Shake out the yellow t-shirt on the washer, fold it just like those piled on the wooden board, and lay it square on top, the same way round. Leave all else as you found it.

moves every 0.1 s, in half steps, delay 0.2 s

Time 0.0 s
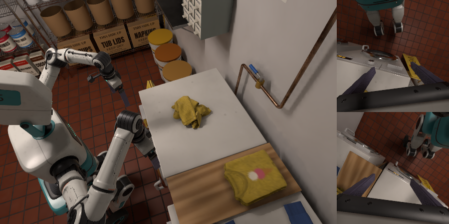C555 R456693332500600500435500576128e426650268 L411705423500600500435500576128e342649450

hold
B505500494
B517500479
B530499464
B536499458
R502502498 L504502499 B531499465
B516499481
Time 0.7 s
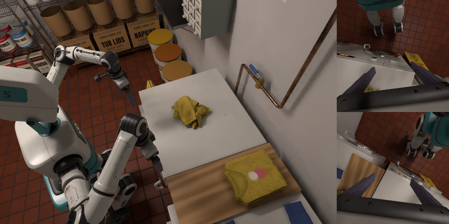C555 R461693329500600500441500581128e426650267 L423705422500600500441500581128e353649453

R498498500 L496498499
B499500500
B501501498
B503500496
B504500495
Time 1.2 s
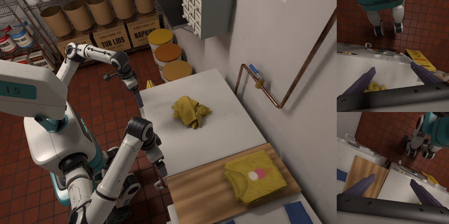C555 R465693326500600500445500584128e427650266 L431705421500600500445500584128e367650457

B506500494
B507500492
B507500491
B508500491
B509500490
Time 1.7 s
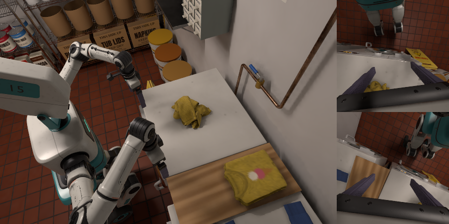C555 R467693324500600500447500585128e427650265 L436706420500600500447500585128e371650458

B509500489
R500500500 B509500488
B510500488
B510500488
B511500488
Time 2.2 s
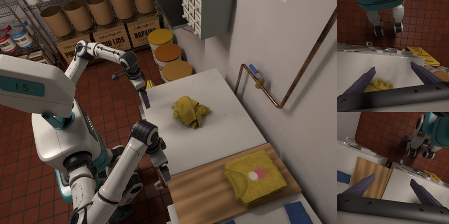C555 R469693322500600500451500587128e427650264 L442705419500600500450500587128e379650459

B511499487
B511499487
B510500487
B510500488
B510500488
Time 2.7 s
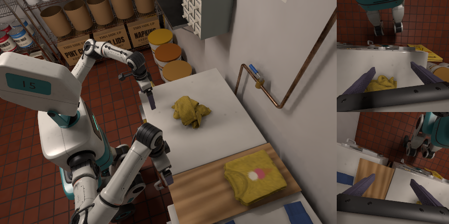C555 R472693319500600500455500589128e428650263 L450705417500600500455500589128e389650460

B510500489
B509500489
B508500490
B508500490
B508500491
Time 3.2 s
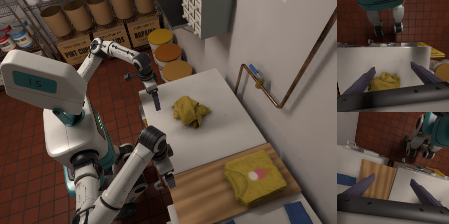C555 R475693316500600500459500591128e428650263 L457706415500600500459500591128e398650461

B507500492
B505500493
B504500495
B504500496
B503500497
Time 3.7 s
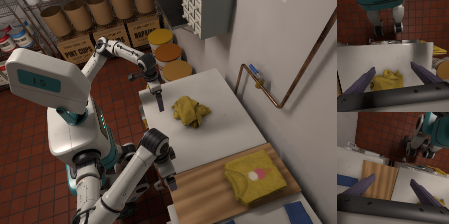C555 R476693314500600500462500592128e428650262 L462705413500600500462500592128e404650461

B502500498
hold
hold
B500500499
B501500498
B502500497
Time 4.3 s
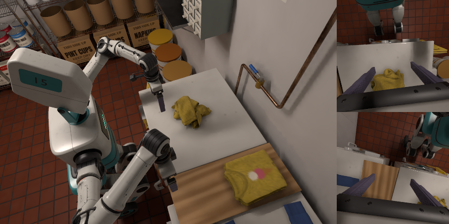C555 R477693313500600500462500593128e428650262 L463705413500600500462500593128e406650461

B503500497
B503500497
B503500496
B503500496
B504500495
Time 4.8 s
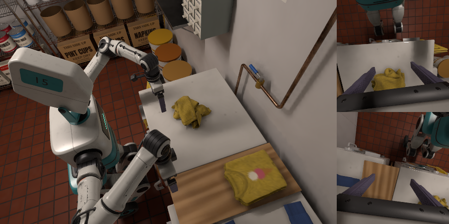C555 R478693313500600500463500593128e428650262 L465705413500600500463500593128e408650461

B505500495
B505500494
B505500494
B505500494
B505500494
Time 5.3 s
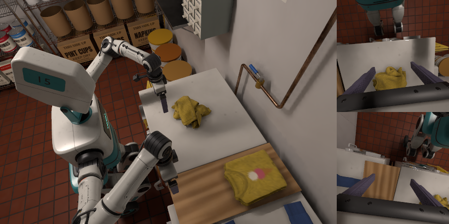C555 R479693311500600500465500594128e428650261 L467706412500600500465500594128e412650461

B505500494
B499500502
B493498511
B489497515
hold
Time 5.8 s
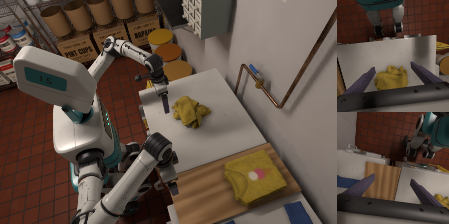C555 R479693311500600500466500594128e428650261 L469705411500600500466500594128e414650461

hold
hold
hold
hold
hold
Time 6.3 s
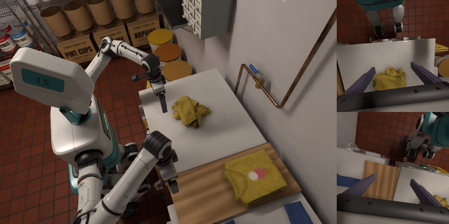C555 R478693312500600500464500593128e429650261 L466706412500600500464500593128e410650461

hold
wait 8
B499500501
B497500504
B495500506
B495500506
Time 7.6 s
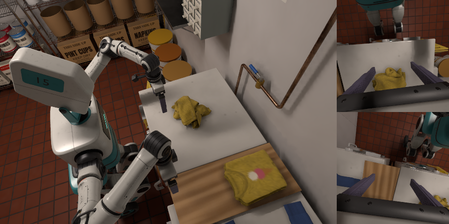C555 R478693312500600500464500593128e428650261 L465706412500600500464500593128e409650461

B500500500
R529504502501502496500 L517500504501500496500
R567510506504504489500 L543500509504502489500
R588512507505504485500 L554500511507502484500
R592512508506504480500 L552496513506502482500
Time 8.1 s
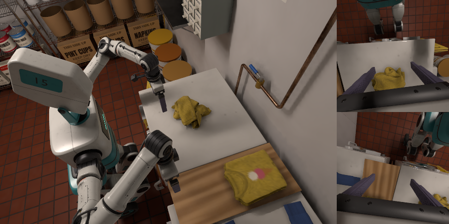C555 R482693313502600501464500593128e429650262 L467705413502600501463500593128e408650460

R594512508506504480500 L554498515506502482500
R592510508504504481500 L556498514506502482500
R592510508504506481500 L556498512506502482500e504498489
R594512508506506480500 L554498513506502482500e502496489
R594510508506504480500 L554496513506502482500
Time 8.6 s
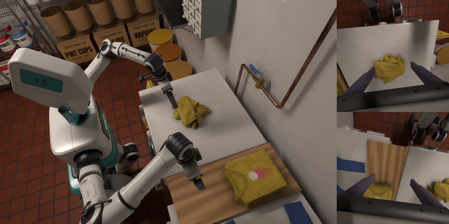C555 R506697315518598505468501595128e436649267 L482705417518598507465500594128e410651457

R594510508506504480500 L554496513504502483500
R594510510506504480500 L556496512504502483500
R594510508506504480500 L556496512506502482500
R594508508506506480500 L554496511506502482500
R592508508506506480500 L554496511506504482500
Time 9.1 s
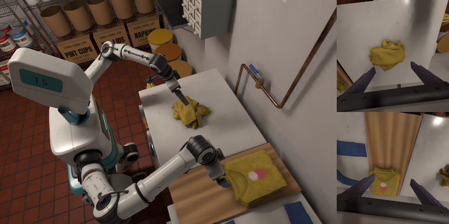C555 R532700318534594509472501596128e444649274 L497704420533594511467500594128e412651455

R592508508504504481500 L554496513506502480500e505502493
R594508508504504481500 L554496513506502480500e504502491
R594508508506504480500 L554494513506502482500e508506490
R592510506506506480500 L554496513504502483500e510510492
R565506506505504485500 L539498508503502487500
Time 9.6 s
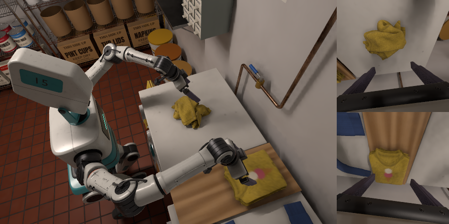C555 R557702320549587511476501597128e454652283 L511703424549586516469500595128e414653452

R528502504
L502496500
hold
L500500500
R502500498
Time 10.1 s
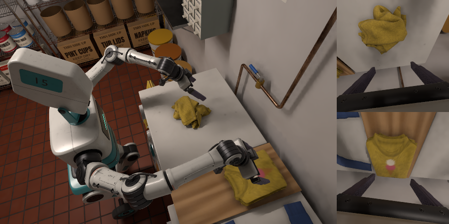C555 R567703322556582513478500598128e459656289 L518702425555582517470500595128e416655451

R499496496502502500500
R497492495506506501500
R496488493510508500500
R495486489516512499500
R493482485520514500500e483490479
